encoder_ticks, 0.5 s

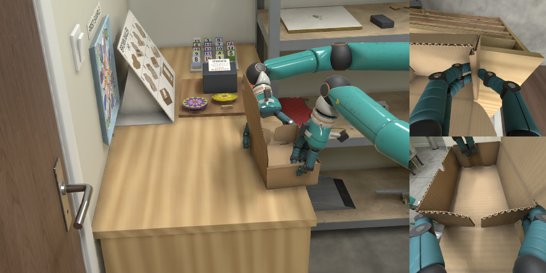R joints 98 58 -58 63 137 -75 11, 627 -104 32, -12 83 -54, 99 13 -2, 126, tips 0 -85 140, 12 85 140, -12 81 141. L joints 117 59 -68 102 81 -85 -16, 587 93 56, 31 -9 -95, -5 99 -10, 5, tips 0 8 145, 12 -15 146, -12 -14 147. Torso joints 313. Base. Camera 821 1253 801, 0 -88 -48, -100 2 -4
3169,2705,1385,2761,3601,1193,2174,126,0,-85,140,12,85,140,-12,81,141,3380,2717,1271,3208,2974,1083,1864,5,0,8,145,12,-15,146,-12,-14,147,313,0,0,2048

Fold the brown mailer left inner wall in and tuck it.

3178,2693,1386,2729,3617,1160,2189,126,0,-89,136,12,88,137,-12,84,139,3380,2714,1271,3207,2974,1085,1864,0,0,0,142,12,-13,145,-12,-10,146,313,0,0,2048
